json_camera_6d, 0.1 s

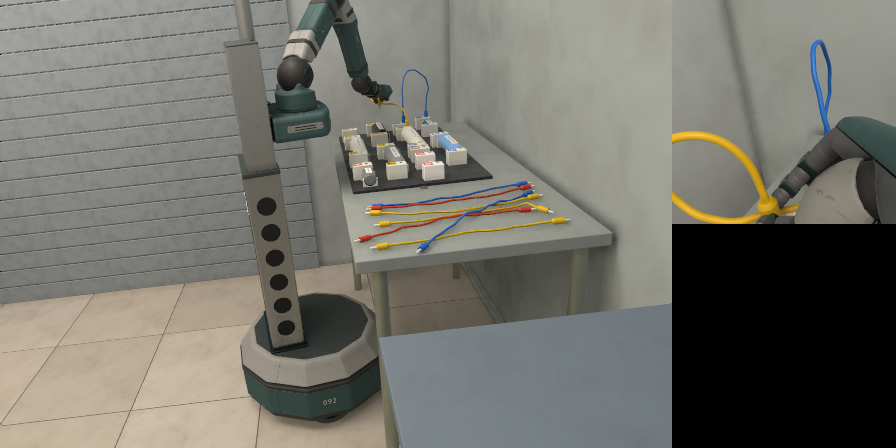R 185 -525 2233, -8 29 95, 95 -26 16, 2, tips 16 35 124, 16 58 125, 7 45 63. Base. Camera 1371, -10 -92 -39
{"arm": {"position": [0.185, -0.525, 2.233], "rotation": [-0.293, -0.921, 0.255, 0.953, -0.259, 0.158], "gripper": 0.002, "thumb": [0.016, 0.035, 0.124], "index": [0.016, 0.058, 0.125], "middle": [0.007, 0.045, 0.063]}, "base": [0.000, 0.000, 0.000]}

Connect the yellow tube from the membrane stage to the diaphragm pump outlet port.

{"arm": {"position": [0.176, -0.498, 2.260], "rotation": [-0.266, -0.940, 0.212, 0.958, -0.234, 0.165], "gripper": 0.000, "thumb": [0.018, 0.050, 0.118], "index": [0.018, 0.044, 0.119], "middle": [0.007, 0.045, 0.063]}, "base": [0.000, 0.000, 0.000]}
